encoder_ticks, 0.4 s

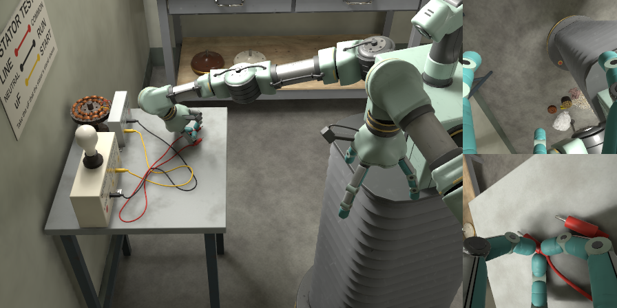R joints 73 27 -91 12 121 -127 10, 493 -505 6, -53 -20 -82, 77 29 -57, 9, tips 0 -14 133, 10 5 133, -11 5 133. L joints 130 49 -79 118 -101 143 -66, 307 230 426, 0 0 -100, 0 -100 0, 142, tips 0 82 147, 71 -41 147, -71 -41 147. Torso joints 351. Base. Camera 737 810 1160, -20 -70 -69, -96 29 -2
2883,2357,1010,2186,3421,599,2156,9,0,-14,133,10,5,133,-11,5,133,3528,2610,1144,3392,894,3675,1292,142,0,82,147,71,-41,147,-71,-41,147,351,0,0,2048

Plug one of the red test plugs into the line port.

2891,2391,997,2263,3455,577,2212,0,0,-9,131,5,3,130,-6,4,129,3526,2610,1145,3394,895,3674,1295,142,0,82,147,71,-41,147,-71,-41,147,352,0,0,2048
